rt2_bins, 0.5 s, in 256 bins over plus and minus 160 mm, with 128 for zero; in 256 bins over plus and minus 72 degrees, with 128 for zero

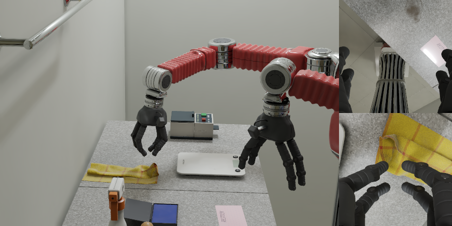R 468 -572 948, 11 -5 -99, 93 -34 12, 18, tips 18 -17 146, 18 17 147, -18 17 146, -18 -17 146. L 549 -26 1089, 0 0 -100, 0 -100 0, 126, tips 18 74 147, 18 -74 147, -18 -74 147, -18 74 147. Camera 1556 706 1656, -64 -69 -33, -74 67 2

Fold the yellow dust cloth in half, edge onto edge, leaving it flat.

0 129 135 128 129 131 143 203 128 125 128 128 131 128 128 131 128 128 125 128 128 128 128 128 128 128 0 128 128 128 128 128 128 128 128 128 128 128 128
